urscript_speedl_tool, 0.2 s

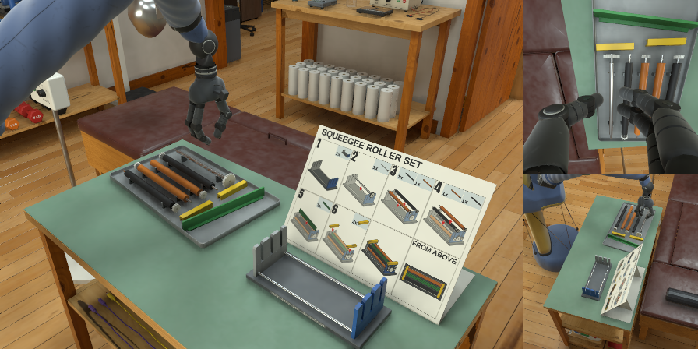R -158 594 1229, 0 100 -1, -76 0 -65, 24, tips 0 -24 176, 15 22 178, -15 22 178. Base. Camera 1548, -1 51 86, 100 1 0

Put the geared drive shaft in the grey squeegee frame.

speedl(in_tool([-0.121, 0.011, 0.161, 0.01, 0.04, -0.17]), a=5)
rq_move(215)
set_thumb([0.000, 0.000, 0.000])
set_index([0.000, 0.000, 0.000])
set_middle([0.000, 0.000, 0.000])
set_base([0.000, 0.000, 0.00])
